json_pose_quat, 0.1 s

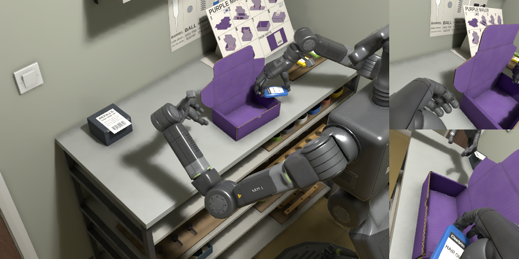R 447 -104 1005, 0 0 -100, 51 86 0, 93, tips 16 -8 124, 21 94 126, 4 108 125, -12 94 121, -28 95 107. L 503 207 1036, -31 -64 -70, -90 43 0, 45, tips 15 -17 124, 21 -77 125, 4 -77 125, -12 -78 122, -28 -79 109. Base. Camera -442 1069 2177, 55 -48 -68, -68 -73 -3
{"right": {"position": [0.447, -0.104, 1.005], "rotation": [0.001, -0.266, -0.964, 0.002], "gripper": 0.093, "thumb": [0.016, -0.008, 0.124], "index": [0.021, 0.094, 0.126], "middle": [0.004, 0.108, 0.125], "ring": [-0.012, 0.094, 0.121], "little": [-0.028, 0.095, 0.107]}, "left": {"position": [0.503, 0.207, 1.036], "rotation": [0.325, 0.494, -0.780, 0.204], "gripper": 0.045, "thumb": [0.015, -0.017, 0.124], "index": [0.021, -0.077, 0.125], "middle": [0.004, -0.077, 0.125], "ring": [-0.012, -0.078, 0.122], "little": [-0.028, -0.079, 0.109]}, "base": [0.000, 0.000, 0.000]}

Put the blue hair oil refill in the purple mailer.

{"right": {"position": [0.455, -0.071, 1.004], "rotation": [0.002, -0.181, -0.983, 0.002], "gripper": 0.079, "thumb": [0.015, 0.008, 0.127], "index": [0.021, 0.085, 0.127], "middle": [0.004, 0.098, 0.125], "little": [-0.028, 0.094, 0.107]}, "left": {"ring": [-0.012, -0.077, 0.122]}}
